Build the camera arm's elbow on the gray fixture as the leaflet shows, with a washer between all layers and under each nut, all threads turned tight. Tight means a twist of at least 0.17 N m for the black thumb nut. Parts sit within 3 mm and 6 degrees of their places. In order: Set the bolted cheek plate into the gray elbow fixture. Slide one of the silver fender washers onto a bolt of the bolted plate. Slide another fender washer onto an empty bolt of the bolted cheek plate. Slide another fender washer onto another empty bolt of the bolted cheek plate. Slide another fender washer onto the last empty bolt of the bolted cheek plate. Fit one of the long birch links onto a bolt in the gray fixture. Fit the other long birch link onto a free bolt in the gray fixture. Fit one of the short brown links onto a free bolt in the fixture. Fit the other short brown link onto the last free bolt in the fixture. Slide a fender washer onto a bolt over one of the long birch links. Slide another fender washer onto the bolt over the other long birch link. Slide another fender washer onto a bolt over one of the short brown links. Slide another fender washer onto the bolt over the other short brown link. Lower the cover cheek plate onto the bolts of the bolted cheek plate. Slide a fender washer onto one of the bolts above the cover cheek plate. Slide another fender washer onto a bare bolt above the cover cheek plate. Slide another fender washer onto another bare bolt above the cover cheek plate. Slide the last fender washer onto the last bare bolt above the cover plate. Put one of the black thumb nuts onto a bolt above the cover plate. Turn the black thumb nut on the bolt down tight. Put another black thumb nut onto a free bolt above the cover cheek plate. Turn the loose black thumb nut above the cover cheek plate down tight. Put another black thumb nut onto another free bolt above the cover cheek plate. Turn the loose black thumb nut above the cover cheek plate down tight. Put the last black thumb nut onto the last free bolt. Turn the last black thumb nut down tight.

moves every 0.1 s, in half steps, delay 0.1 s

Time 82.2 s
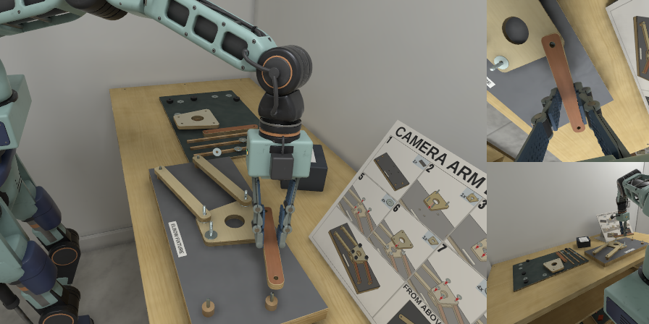C533 R517608359501599483600500505025e440520410

R500510500
R500512500
R500514500
R500516500
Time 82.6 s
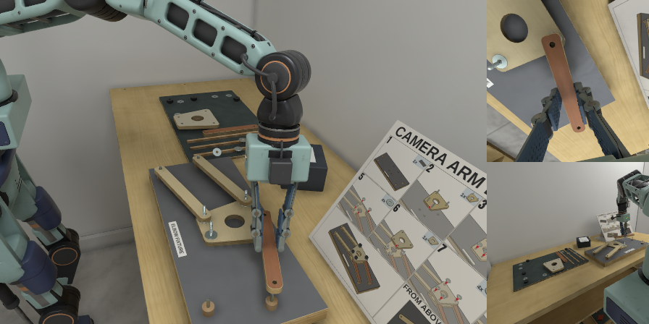C533 R517610359501598483600500505025e440521410

R500516500
R500516500
R500520500
R500524500
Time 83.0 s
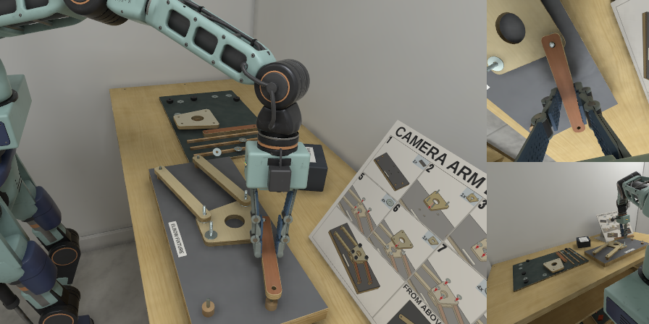C533 R517613359501598483600500505025e440523410

R500520500
R500512500
hold
hold
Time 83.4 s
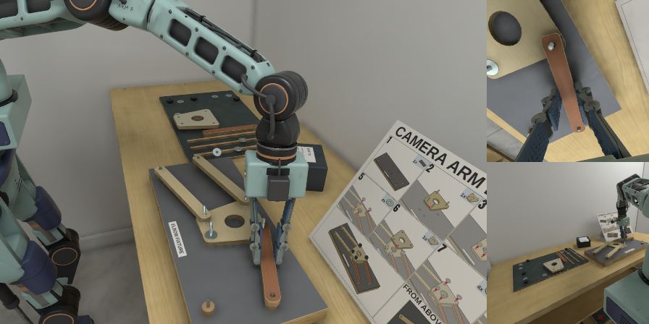C533 R517617359501598483600500505025e441525410

hold
R500500500500500500510
R500500500500500500508
hold
